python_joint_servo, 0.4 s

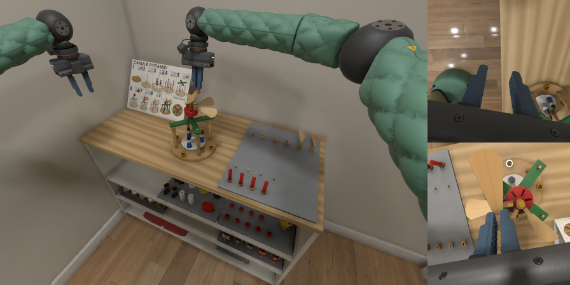R joints 102 2 -96 66 113 -93 74, 831 224 326, -18 3 -98, 17 98 -1, 7. L joints 88 76 -75 97 91 -103 -97, 715 630 321, 0 0 -100, 88 -47 0, 31. Torso joints 673. Base. Head 11 40. Camera 148 25 642, 75 15 -65, 19 -98 0
right.servo_j([1.780, 0.026, -1.672, 1.144, 1.971, -1.620, 1.287])
right.gripper.move(0.007)
left.servo_j([1.533, 1.330, -1.306, 1.689, 1.582, -1.790, -1.700])
left.gripper.move(0.031)
torso.move(0.673)
base.move(0.000, 0.000, 0.000)
head.move(0.196, 0.695)

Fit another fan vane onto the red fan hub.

right.servo_j([1.798, -0.022, -1.711, 1.149, 1.987, -1.490, 1.808])
right.gripper.move(0.000)
left.servo_j([1.534, 1.329, -1.306, 1.689, 1.582, -1.792, -1.698])
